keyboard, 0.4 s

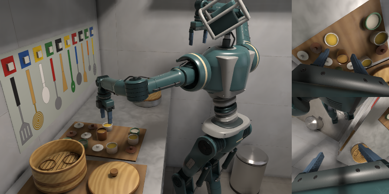R 315 261 1380, 0 100 0, -80 0 -60, 110. L -207 605 1051, 1 100 -1, 60 -1 -80, 68. Base. Camera 711, 0 41 91, 100 -1 0

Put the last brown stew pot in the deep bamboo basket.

L> a18 f9 s35 q4
